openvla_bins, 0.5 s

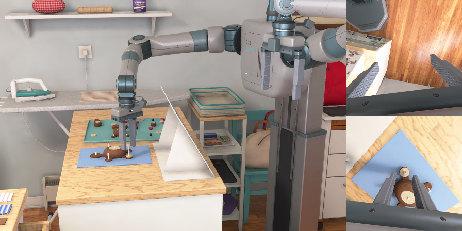R -186 122 1954, 0 96 29, -69 21 -69, 40. L 322 -76 1428, 1 96 29, 48 25 -84, 128. Base. Camera 736, -1 -96 -29

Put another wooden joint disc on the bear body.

80 91 194 128 128 128 80 128 128 128 128 128 128 255 128 128 128
